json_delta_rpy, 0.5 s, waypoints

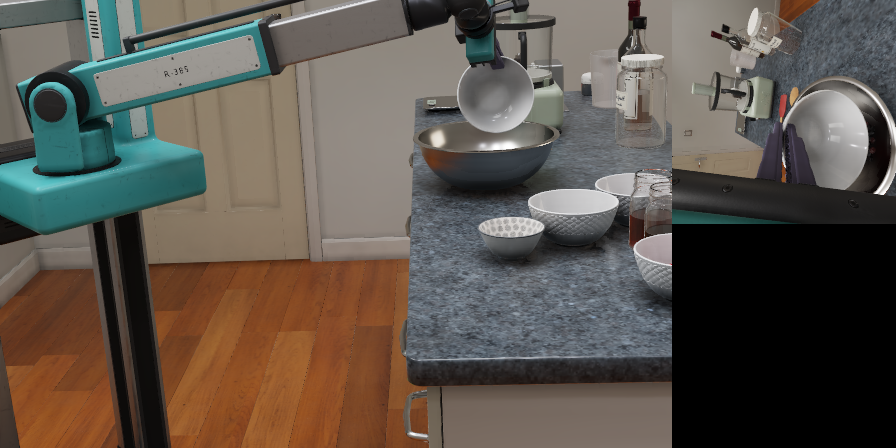R 457 713 267, -39 75 -54, 37 -41 -83, 5. Camera 1770 -790 573, -74 60 -30, 65 76 -6

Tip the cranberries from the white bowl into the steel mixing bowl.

{"arm": {"position": {"x": 85.5, "y": -66.7, "z": -13.3}, "rotation": {"roll": -13.8, "pitch": -16.3, "yaw": 2.6}, "grip": 0.00}}
